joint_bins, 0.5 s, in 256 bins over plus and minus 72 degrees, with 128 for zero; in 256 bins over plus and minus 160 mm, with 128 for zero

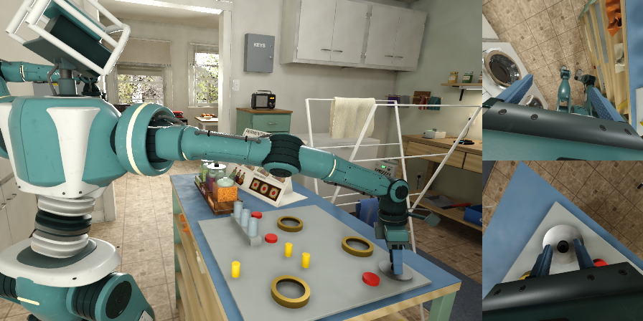R joints 89 91 -125 33 -65 61 -146, 170 -847 35, -1 -21 -98, -100 8 -1, 42. L joints 143 53 -121 120 -57 89 -122, 352 221 288, 0 0 -100, 0 -100 0, 110. Torso joints 423. Base. Camera -549 -591 469, 94 23 -25, 25 -97 3

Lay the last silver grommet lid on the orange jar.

128 128 128 128 128 128 128 0 128 128 128 128 128 128 128 255 128 128 128 128
